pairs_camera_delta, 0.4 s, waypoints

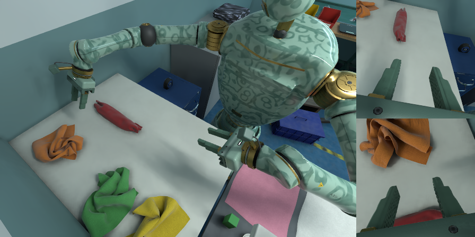R -408 -67 658, -40 79 46, -74 -57 35, 50. L 88 56 490, -70 -23 68, 65 -59 48, 43. Base. Camera 1405, 4 -61 -79

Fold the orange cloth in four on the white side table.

R: position x=-1 y=+5 z=+0 rotation rx=-3.4 ry=+2.0 rz=+2.7 grip=-1 | L: position x=+0 y=-7 z=+3 rotation rx=+0.8 ry=+2.0 rz=+5.1 | base forward=+0 left=+0 turn_left=+0.0
